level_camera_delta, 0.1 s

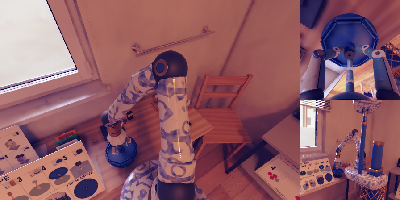R -159 710 338, 1 100 0, 67 -1 -74, 35, tips 0 -26 146, 22 12 147, -22 13 146. Base. Head -29 46. Camera 1549, 0 72 69, 100 0 0

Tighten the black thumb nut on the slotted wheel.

R500500500500496500501t500500500i500500500m500500500 B500500500
